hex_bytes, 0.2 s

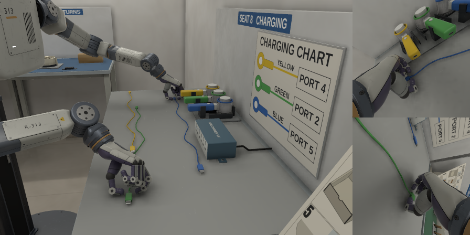R -116 435 561, 7 85 -51, 99 -2 11, 13, tips 17 27 106, 18 67 108, 6 44 74, -10 40 66, -22 39 60. L -7 438 1301, 8 99 -11, -99 6 -11, 9, tips 17 -30 106, 18 -65 108, 6 -43 74, -10 -40 66, -21 -39 60. Base. Camera 435, 0 38 93, 100 1 0

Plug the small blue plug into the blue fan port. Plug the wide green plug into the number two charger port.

80B800813800800800DC18008008008008008008008008008008008008008008007F7800815800800800E6F800800800800800800800800800800800800800800800800800800
